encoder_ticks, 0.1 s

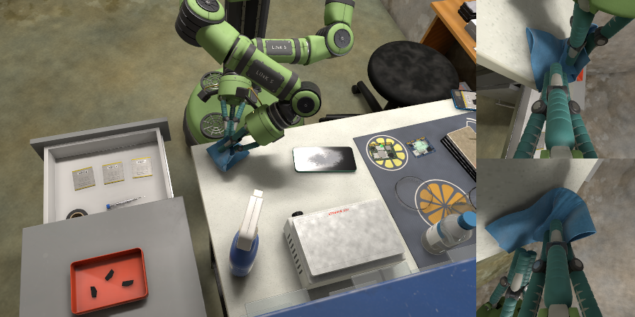R joints 93 14 -113 68 71 -111 -8, 553 -243 295, 0 -77 -64, 87 -32 38, 7. L joints 51 -11 -84 87 -15 -77 165, 508 -220 284, 87 -31 -37, 35 -12 93, 2. Torso joints 560. Camera 1010 -369 1051, -48 17 -86, 25 97 5
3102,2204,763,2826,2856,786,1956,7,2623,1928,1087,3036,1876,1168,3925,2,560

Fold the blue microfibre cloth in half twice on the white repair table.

3106,2211,761,2850,2851,790,1957,0,2602,1924,1099,3015,1856,1192,3913,0,561
